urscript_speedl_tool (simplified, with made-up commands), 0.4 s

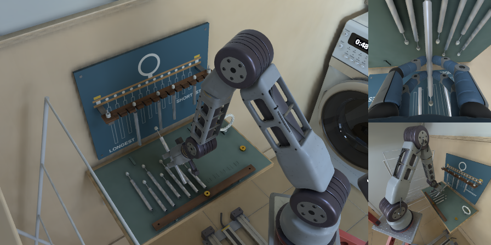R -51 1047 845, -39 81 43, -80 -6 -60, 8, tips 18 -12 146, 18 12 146, -18 12 146, -18 -12 146. Base. Camera 1165, -1 71 70, 100 1 0

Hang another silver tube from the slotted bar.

speedl(in_tool([-0.128, 0.145, -0.010, 0.04, -1.02, -0.12]), a=5)
rq_move(255)
set_thumb([0.000, 0.000, 0.000])
set_index([0.000, 0.000, 0.000])
set_middle([0.000, 0.000, 0.000])
set_ring([0.000, 0.000, 0.000])
set_base([0.000, 0.000, 0.000])
